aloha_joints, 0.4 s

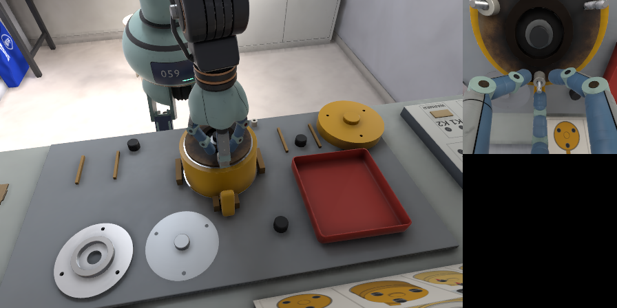R joints -9 32 91 -2 48 -50, 523 83 129, 1 0 -100, 50 87 0, 25, tips 0 -20 147, 18 11 146, -18 10 146. Torso joints 273. Base. Camera 881 52 518, -66 9 -74, 16 99 -2
[-0.155, 0.560, 1.595, -0.032, 0.841, -0.872, 0.18, 0.000, -0.020, 0.147, 0.018, 0.011, 0.146, -0.018, 0.010, 0.146, 0.273, 0.000, 0.000, 0.000]

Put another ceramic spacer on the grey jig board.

[-0.155, 0.571, 1.598, -0.032, 0.826, -0.872, 0.18, 0.000, -0.020, 0.147, 0.018, 0.010, 0.147, -0.018, 0.010, 0.147, 0.273, 0.000, 0.000, 0.000]
